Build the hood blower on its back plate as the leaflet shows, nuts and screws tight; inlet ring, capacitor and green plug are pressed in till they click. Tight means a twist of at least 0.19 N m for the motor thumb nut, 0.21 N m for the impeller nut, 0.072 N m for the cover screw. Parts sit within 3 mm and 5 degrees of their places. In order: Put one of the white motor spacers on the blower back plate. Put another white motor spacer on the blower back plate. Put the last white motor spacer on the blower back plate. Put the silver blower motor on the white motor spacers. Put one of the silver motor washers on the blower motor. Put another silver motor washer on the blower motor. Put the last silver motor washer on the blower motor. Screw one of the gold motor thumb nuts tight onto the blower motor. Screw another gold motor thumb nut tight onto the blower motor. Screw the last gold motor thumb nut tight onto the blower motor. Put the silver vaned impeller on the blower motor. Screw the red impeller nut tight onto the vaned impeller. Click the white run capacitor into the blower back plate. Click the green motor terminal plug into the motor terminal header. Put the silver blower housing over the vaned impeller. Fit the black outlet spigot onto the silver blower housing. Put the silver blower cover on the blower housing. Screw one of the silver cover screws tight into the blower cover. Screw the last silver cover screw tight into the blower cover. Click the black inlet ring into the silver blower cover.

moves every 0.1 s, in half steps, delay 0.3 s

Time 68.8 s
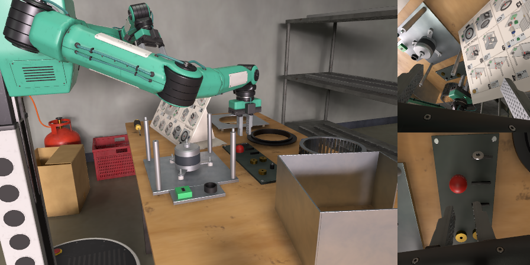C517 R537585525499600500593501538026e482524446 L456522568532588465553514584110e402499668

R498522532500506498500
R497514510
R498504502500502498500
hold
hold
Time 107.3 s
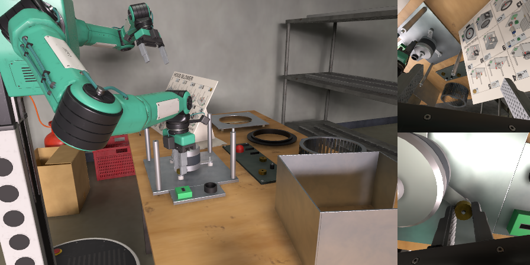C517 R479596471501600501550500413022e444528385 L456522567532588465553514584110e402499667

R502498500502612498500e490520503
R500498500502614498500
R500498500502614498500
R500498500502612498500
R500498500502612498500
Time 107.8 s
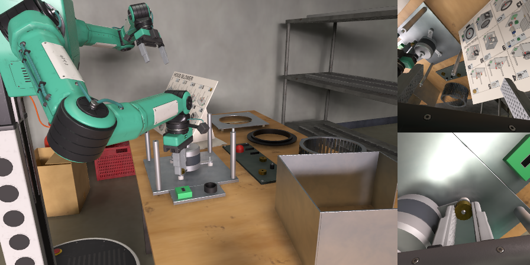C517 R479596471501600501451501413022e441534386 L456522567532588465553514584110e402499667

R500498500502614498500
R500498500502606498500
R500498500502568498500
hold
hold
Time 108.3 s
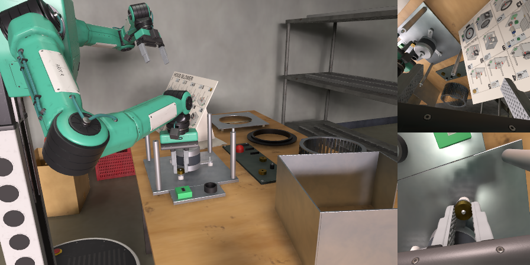C517 R480596471501600501400501497022e436541388 L456522567532588465553514584110e402499667

hold
R498498500500500500510
R498498500500500500509
hold
R498498500
R498498500498474500500
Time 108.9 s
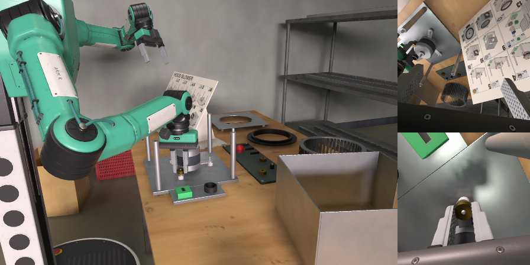C517 R480596471501600501402501517024e434544388 L456522567532588465553514584110e402499667

R498498500498432500500
R498498500500400500500
R498498500500388500500e523464490
R498498500498386500500
R498498500498388500500
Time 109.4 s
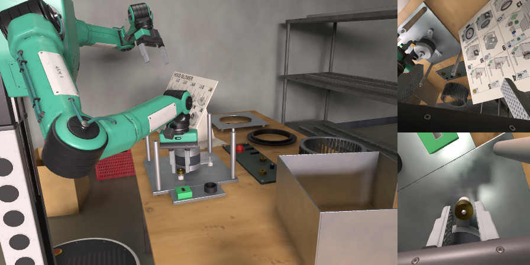C517 R480596471501600500400501495031e435542388 L456522567532588465553514584110e402499667

R498498500500388500500
R498498500500388500500
R498498500498386500500
R498498500498388500500
R498498500500388500500
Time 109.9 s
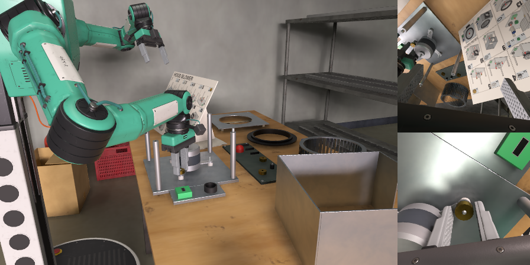C517 R480596471501600501452501412031e440534386 L456522567532588465553514584110e402499667

R500498500500388500500
R500498500498388500500
R498498500498388500500
R498498500500386500500e516476499
R498498500500386500500
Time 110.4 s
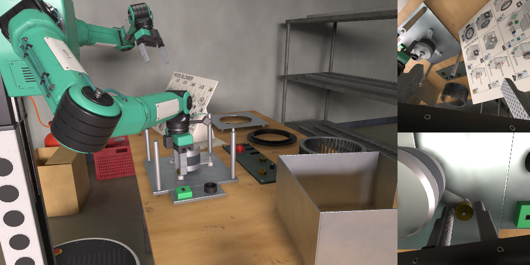C517 R480596471501600501551500414031e444529385 L456522567532588465553514584110e402499667

R498498500498388500500
R498498500498388500500
R498498500498388500500
R498498500498388500500
R498498500498388500500
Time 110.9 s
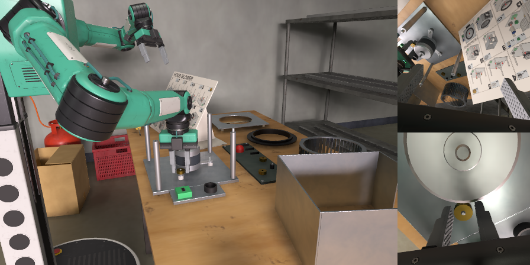C517 R480596471502600501600498500031e447524384 L456522567532588465553514584110e402499667

R498498500498388500500
R498498500498386500500
R498498500498386502500
R498498500498388502500e514482503
R498498500498388500500
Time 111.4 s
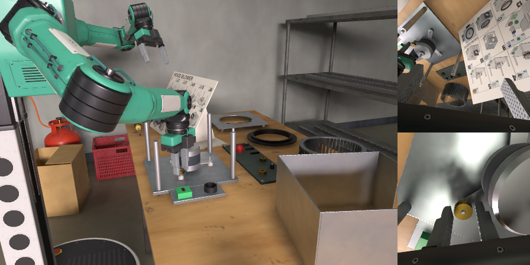C517 R480596471502600501551498586031e449520384 L456522567532588465553514584110e402499667

R498498502500412500500
R498498502500456500500
hold
hold
R498498500500500500492
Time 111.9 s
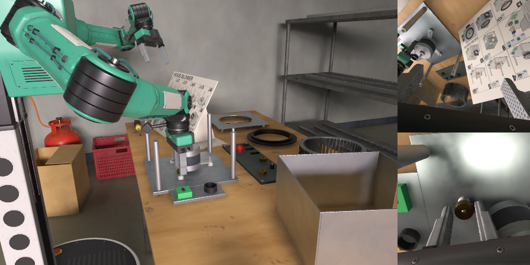C517 R480596471501600501458500591031e451516384 L456522567532588465553514584110e402499667

hold
R498498500500500500492
hold
R498498500500508500492
R498498500500544500500
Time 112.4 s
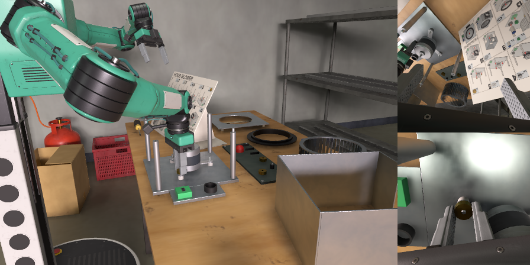C517 R480596471501600501453500588024e451516384 L456522567532588465553514584110e402499667

R498498500500584500500
R498498500502604498500
R498498500502610498500
R498498500502610500500
R498498500502610500500
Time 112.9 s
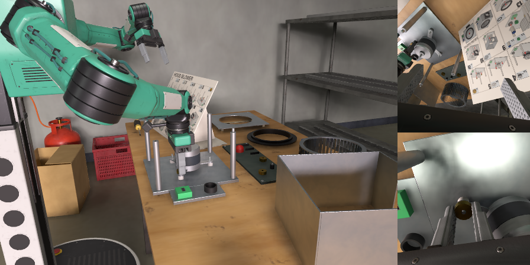C517 R480596471501600501482500598023e451517385 L456522567532588465553514584110e402499667

R498498502502610500500
R498498502502608498500e496510502
R498498502504608498500
R500498502504610498500
R500498502502610498500
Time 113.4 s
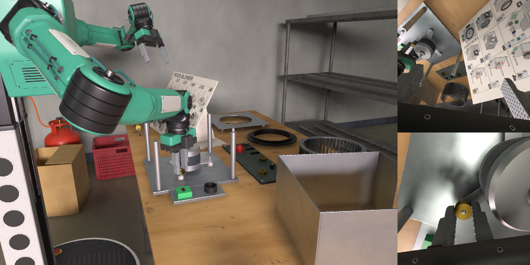C517 R480596471501600500574499568022e449521384 L456522567532588465553514584110e402499667

R500498502502610498500
R500498502502608498500
R500498502502608498500
R500498502502608498500
R500498502502610498500
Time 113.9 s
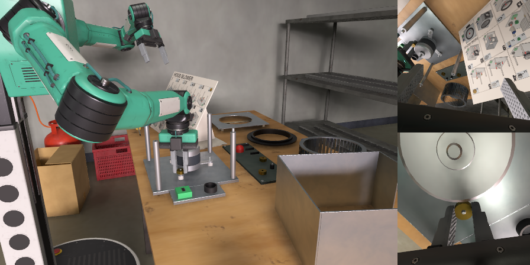C517 R479596471501600501597499475022e446525384 L456522567532588465553514584110e402499667

R500498502502610498500
R500498502502610498500e492516503
R502498502502610498500
R502498500502610498500
R500498500502608498500
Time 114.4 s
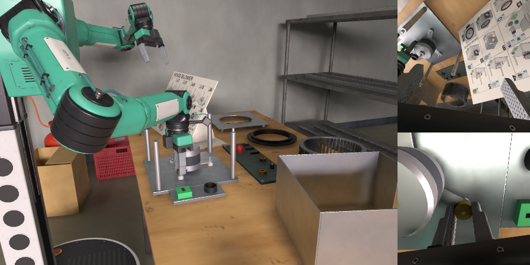C517 R479597471501600500531500405022e443530385 L456522567532588465553514584110e402499667

R500498500502610498500
R500498500502612498500
R500498500502612498500
R498498502502612500500
R498498502502604500500e487524509
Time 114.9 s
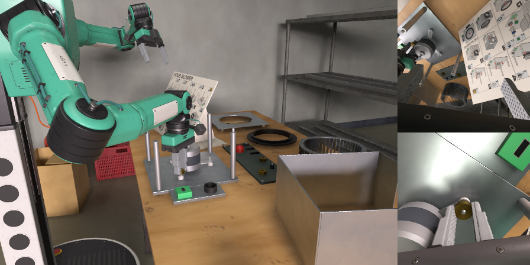C517 R479597471501600501438501422023e440535386 L456522567532588465553514584110e402499668

R500498502500566498500
R500498500500524498500
R500498500500506500500
R500498500500502500492
R500498500500504500500
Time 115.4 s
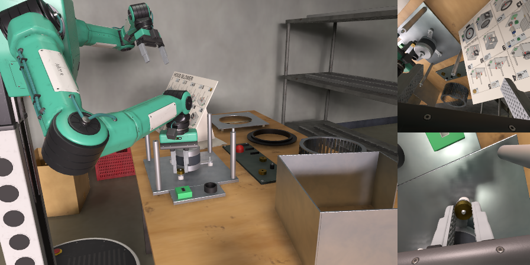C517 R480596471502600501400502498023e436541388 L456522567532588465553514584110e402499667

R500498500500520500500
R500498500500536498500
R500498500500528498500
hold
hold
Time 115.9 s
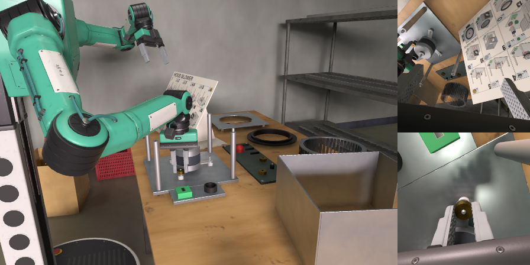C517 R480596471501600501400501505023e436542388 L456522567532588465553514584110e402499667

R498498500500502500510
R498498500502502500507
hold
hold
hold
